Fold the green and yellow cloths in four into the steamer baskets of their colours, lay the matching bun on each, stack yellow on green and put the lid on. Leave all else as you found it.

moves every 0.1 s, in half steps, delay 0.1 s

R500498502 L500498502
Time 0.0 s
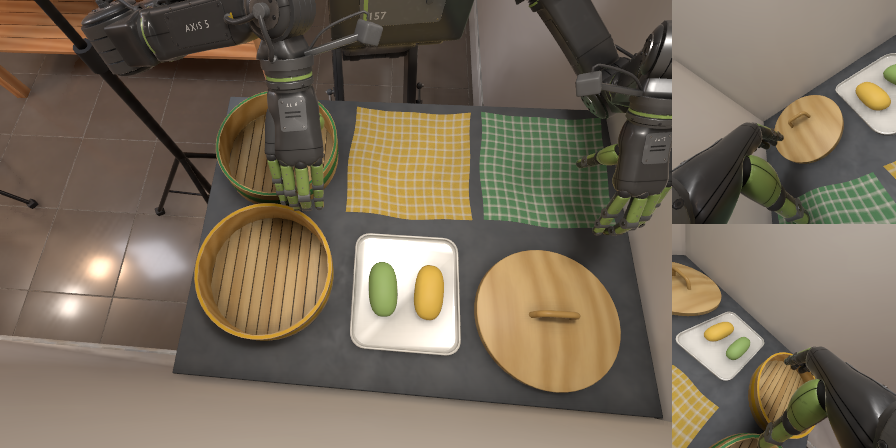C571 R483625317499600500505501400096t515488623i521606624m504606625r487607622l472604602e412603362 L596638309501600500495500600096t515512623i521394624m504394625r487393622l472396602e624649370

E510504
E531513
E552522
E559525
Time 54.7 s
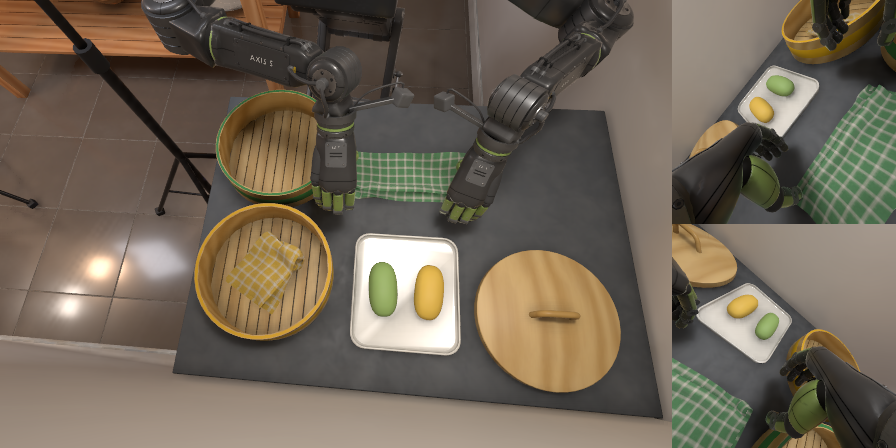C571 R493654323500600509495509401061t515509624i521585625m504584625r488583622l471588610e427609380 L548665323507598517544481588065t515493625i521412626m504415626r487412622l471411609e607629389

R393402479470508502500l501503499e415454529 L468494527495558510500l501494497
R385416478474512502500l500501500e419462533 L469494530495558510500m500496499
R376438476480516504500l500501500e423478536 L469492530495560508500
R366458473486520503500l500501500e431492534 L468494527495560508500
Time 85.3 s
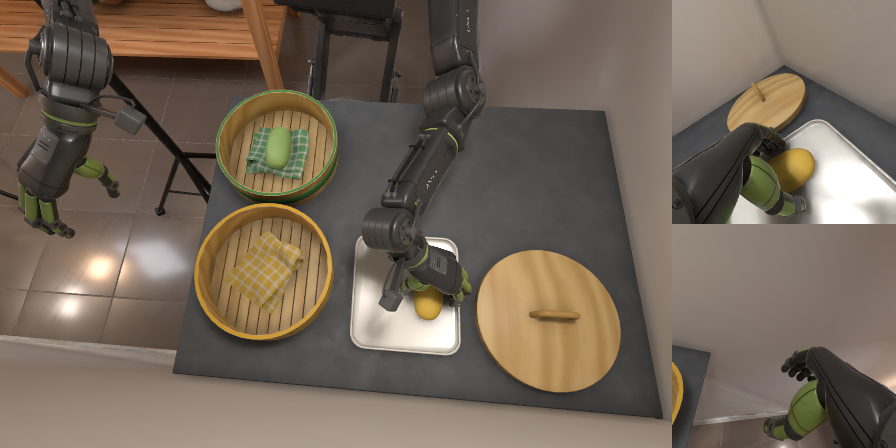C571 R397625301486597480447475419070t515504624i521589625m504589625r488590621l473591609e385599400 L535677274497598481402500519074t515498625i521409625m504409625r487409621l473408608e545638359

Lt500490500i500511500m500512500r500512500l500511500
Lt500490500i500510500m500510500r500505500l500503500
Lt500501500i501500500m501500500r500500501
Lt500495500i500500499r501500500l500499500
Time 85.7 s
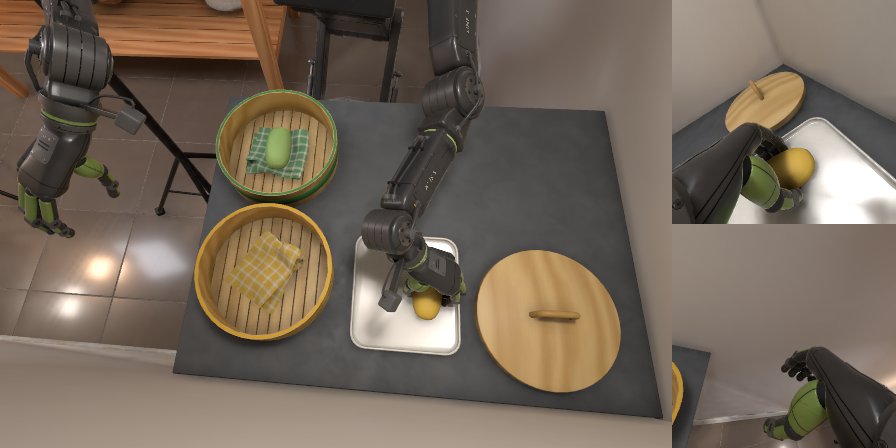C571 R397625301486597480447475419070t515504624i521589625m504589625r488590621l473591609e385599400 L535678274497598481402500519052t515489625i521422626m504422625r487423621l473425609e544638359

Lt500491499i500501499m500499499r500501500
Lm500501499
Lt500491499i500505500m500504500l500502500
Li500507500m500505500
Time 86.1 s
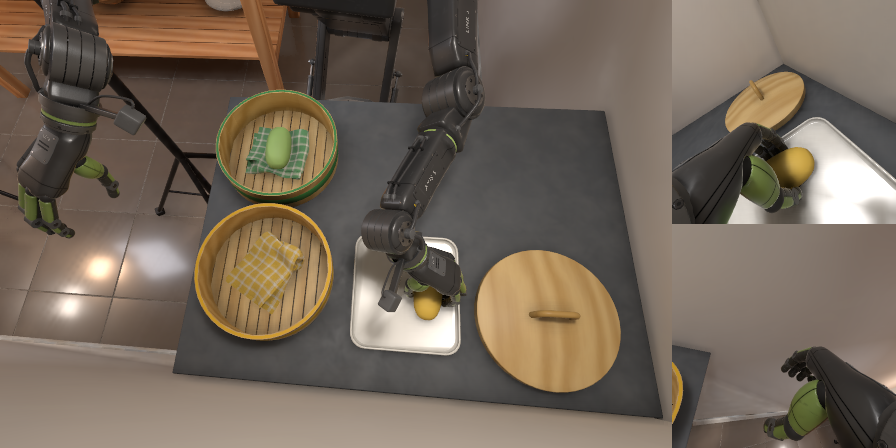C571 R397625301486597480447475419070t515504624i521589625m504589625r488590621l473591609e385599400 L535678274496598481402500519051t515487625i521421625m504421625r487422622l473424609e544638359

hold
Lt500492499r500502500l500501500
hold
hold
L504496504
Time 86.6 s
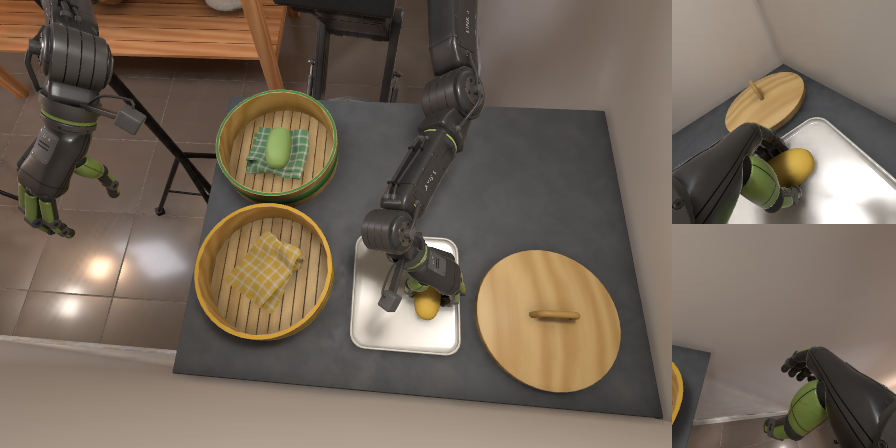C571 R397625301486597480447475419070t515504624i521589625m504589625r488590621l473591609e385599400 L535678274497598481402500519047t515485624i521423625m504423625r487424622l473426609e544638359

hold
Lt500491499i500506499m500504499r500501500l500502500
hold
hold
